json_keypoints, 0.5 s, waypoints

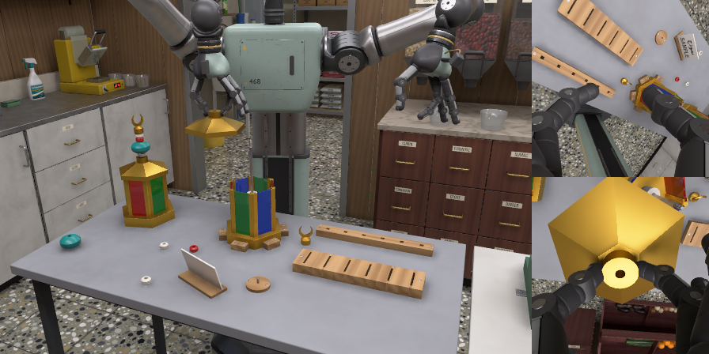R 433 -122 1217, 1 3 -100, 7 100 3, 25, tips 0 -23 144, 23 78 145, 0 20 146, -23 78 145. L 522 358 1244, 26 -35 -90, 23 -88 41, 40, tips 0 30 145, 23 -103 129, 0 -28 147, -23 -102 129. Base. Camera 1613 141 1489, -93 -10 -36, -10 99 -2
{"right": {"points": [432.0, -125.9, 1336.8, 431.9, -145.0, 1216.2, 434.9, -99.8, 1217.6], "thumb": [0.0, -22.7, 144.2], "index": [23.0, 78.4, 145.1], "middle": [0.0, 20.4, 146.2], "ring": [-23.0, 77.6, 144.9]}, "left": {"points": [491.2, 400.0, 1352.0, 529.0, 331.7, 1256.1, 515.2, 384.5, 1231.7], "thumb": [0.0, 29.6, 144.9], "index": [23.0, -102.6, 129.2], "middle": [0.0, -27.9, 146.6], "ring": [-23.0, -102.1, 129.3]}, "base": [0.0, 0.0, 0.000]}

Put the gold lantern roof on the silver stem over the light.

{"right": {"points": [404.3, -38.8, 1328.8, 407.1, -49.5, 1208.3, 401.0, -19.7, 1209.3], "thumb": [0.0, -1.1, 135.3], "index": [23.0, 78.0, 145.2], "middle": [0.0, -13.4, 130.0], "ring": [-23.0, 77.6, 144.8]}, "left": {"points": [491.2, 400.5, 1351.7, 529.0, 331.9, 1255.9, 515.1, 385.2, 1231.3], "thumb": [0.0, 29.8, 144.9], "index": [23.0, -102.0, 129.4], "middle": [0.0, -28.5, 146.5], "ring": [-23.0, -101.4, 129.9]}, "base": [-0.1, 0.0, 0.000]}
